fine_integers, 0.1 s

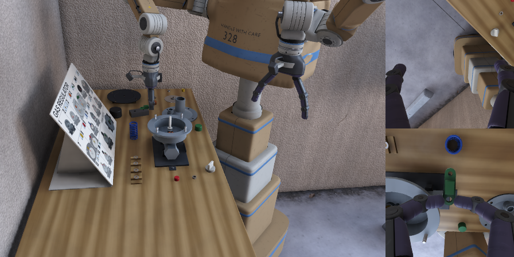R 385 -204 136, 0 0 -100, -68 -74 0, 12, tips 0 -15 130, 0 13 131. L 398 294 320, 0 0 -100, 0 -100 0, 126, tips 0 75 146, 0 -74 147. Base. Camera 1215 617 714, -70 -52 -49, -62 78 5
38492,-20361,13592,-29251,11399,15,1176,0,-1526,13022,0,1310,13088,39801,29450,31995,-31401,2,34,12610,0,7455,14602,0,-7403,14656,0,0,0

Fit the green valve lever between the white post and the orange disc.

39025,-17659,14879,-30881,5675,35,0,0,-650,12518,0,-6,12370,39801,29464,31993,-31406,1,33,12610,0,7455,14602,0,-7403,14656,3,-23,1
